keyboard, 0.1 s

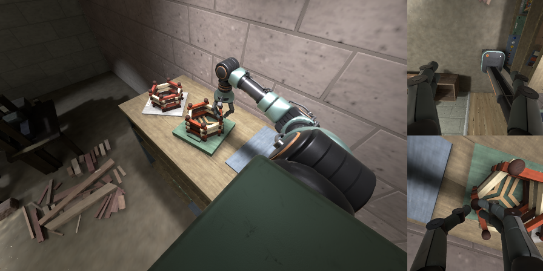R 90 536 580, 0 100 0, -96 0 29, 12, tips 0 -16 145, 12 13 147, -12 14 147. L -481 242 -94, 0 100 0, 71 0 71, 126, tips 0 75 145, 12 -74 147, -12 -74 147. Base. Head -45 50. Camera 1583, 0 77 64, 100 0 0

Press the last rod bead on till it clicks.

R> a1 f1 s1 x8 thumb 0 1 0 index 0 -1 0 middle 0 -1 0
